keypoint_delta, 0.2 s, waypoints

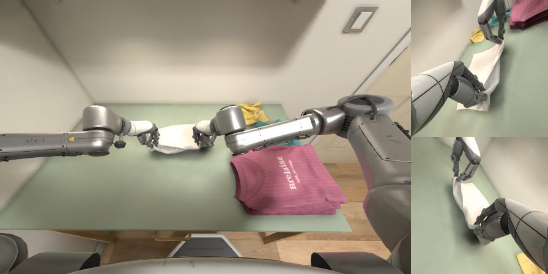R -11 492 386, 0 100 2, -70 -1 71, 0, tips 19 50 133, 26 67 135, 6 62 136, -11 59 132. L -230 496 389, 0 100 2, -71 2 -71, 0, tips 17 -43 134, 24 -59 136, 7 -58 137, -11 -51 131. Base. Head 0 49. Camera 1327, 0 75 66, 100 0 0

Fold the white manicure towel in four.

R500501485501499497500500497t504530483i497483494m499490495r500500500 L499501485500500495500500495t504466483i497523489m499514493r500500500 B500500500 E499500
